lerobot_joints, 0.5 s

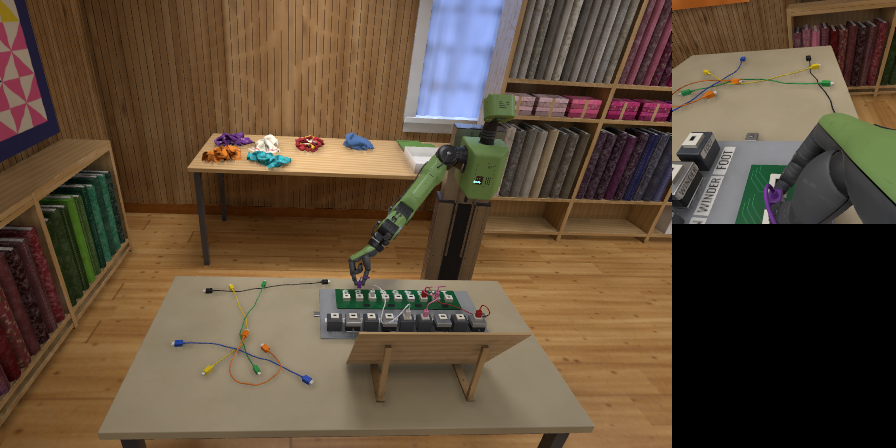R joints 37 33 69 -72 94, 658 -516 922, 60 7 -80, -3 -99 -11, 3, tips 13 32 125, 16 55 126, 7 45 63, -10 44 55. Torso joints 682. Base. Camera 1865 -544 1801, -88 -5 -47, -9 99 6
{"j1.pos": 36.6, "j2.pos": 32.9, "j3.pos": 69.3, "j4.pos": -72.1, "j5.pos": 94.4, "grip.pos": 3, "thumb_x.pos": 12.7, "thumb_y.pos": 32.0, "thumb_z.pos": 124.7, "index_x.pos": 16.3, "index_y.pos": 55.3, "index_z.pos": 126.1, "middle_x.pos": 6.6, "middle_y.pos": 44.7, "middle_z.pos": 63.0, "ring_x.pos": -9.8, "ring_y.pos": 43.6, "ring_z.pos": 55.5, "t1.pos": 682.4, "forward.pos": 0.0, "left.pos": 0.0, "turn_left.pos": 0.0}

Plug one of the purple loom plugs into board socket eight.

{"j1.pos": 40.0, "j2.pos": 31.2, "j3.pos": 62.3, "j4.pos": -69.9, "j5.pos": 93.8, "grip.pos": 0, "thumb_x.pos": 16.5, "thumb_y.pos": 46.3, "thumb_z.pos": 120.5, "index_x.pos": 19.1, "index_y.pos": 41.2, "index_z.pos": 120.7, "middle_x.pos": 6.6, "middle_y.pos": 44.8, "middle_z.pos": 63.0, "ring_x.pos": -9.8, "ring_y.pos": 43.6, "ring_z.pos": 55.4, "t1.pos": 682.4, "forward.pos": 0.0, "left.pos": 0.0, "turn_left.pos": 0.0}
